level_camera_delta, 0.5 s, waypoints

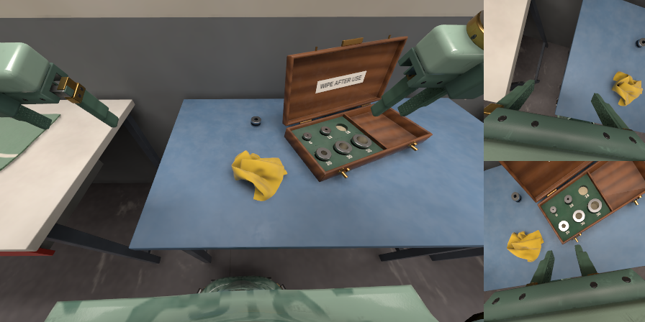R 270 172 249, -2 94 33, 100 1 2, 41. L -292 182 228, -1 94 34, 100 0 4, 110. Base. Camera 444, 0 80 60, 100 0 0

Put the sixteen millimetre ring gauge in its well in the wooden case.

R444522554500500500508 L499500499500500500500 B500500500
